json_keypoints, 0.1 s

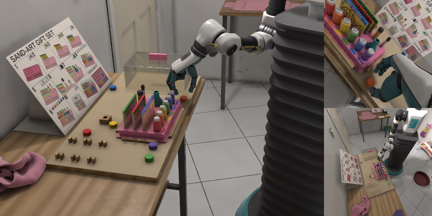R 385 -319 901, -1 0 -100, 77 -64 0, 36, tips 15 21 124, 24 73 125, 6 73 126, -10 40 66, -22 39 60. Base. Camera 1328 567 1541, -60 -64 -48, -71 70 -5
{"arm": {"points": [386.2, -318.5, 1021.0, 363.8, -300.9, 901.1, 406.9, -337.2, 900.9], "thumb": [15.1, 21.5, 124.0], "index": [24.0, 72.5, 125.4], "middle": [6.4, 73.1, 125.7], "ring": [-10.0, 40.1, 65.9], "little": [-21.5, 38.7, 59.9]}, "base": [0.0, 0.0, 0.000]}

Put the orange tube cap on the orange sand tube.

{"arm": {"points": [385.9, -318.1, 1000.7, 365.4, -301.9, 880.8, 405.0, -335.3, 880.7], "thumb": [15.1, 25.5, 124.0], "index": [23.0, 70.5, 125.4], "middle": [6.4, 70.1, 124.7], "ring": [-10.1, 40.1, 65.4], "little": [-21.5, 38.7, 58.9]}}
